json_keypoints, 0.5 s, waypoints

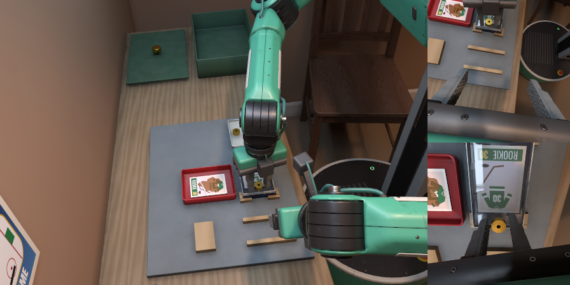R 524 235 850, 0 0 -100, -99 -14 0, 30. L 494 425 976, -3 -61 -79, -100 6 -1, 90. Camera 680 830 1603, -7 -71 -70, -99 15 -6
{"right": {"points": [523.9, 235.7, 970.5, 548.6, 238.8, 850.5, 499.3, 231.9, 850.5]}, "left": {"points": [498.3, 498.0, 1071.6, 439.4, 428.5, 976.1, 549.1, 421.6, 976.8]}}

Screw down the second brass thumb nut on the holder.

{"right": {"points": [524.0, 236.2, 970.2, 533.3, 259.0, 850.2, 515.2, 212.6, 850.3]}}
